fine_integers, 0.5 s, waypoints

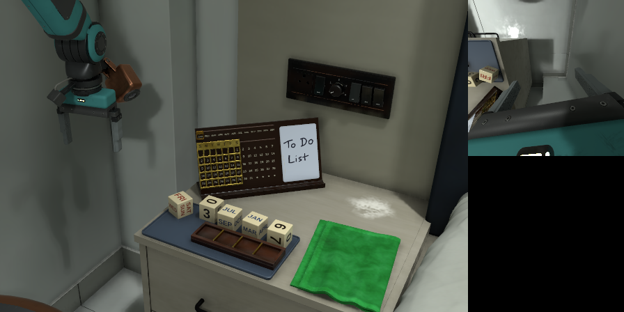R 593 11 148, 0 0 -100, 0 100 0, 110. Camera -389 -588 706, 85 24 -47, 28 -96 1
59328,1061,14760,2,-31408,0,11000

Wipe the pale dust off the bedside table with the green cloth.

57933,-3757,14933,-128,-31902,27,11000
